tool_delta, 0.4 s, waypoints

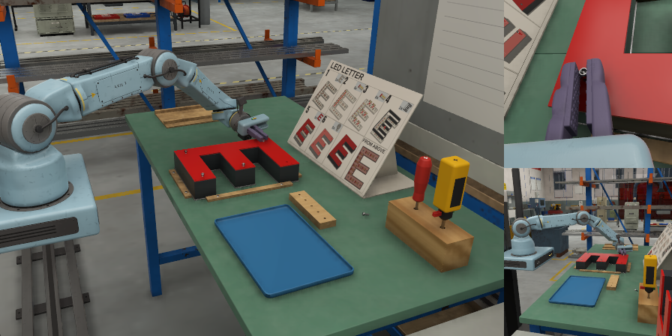R 32 554 1404, 61 20 -77, -79 5 -62, 8. Base. Camera 622, 0 42 91, 100 -1 0

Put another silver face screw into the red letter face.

R499500500500500500508 B500500500
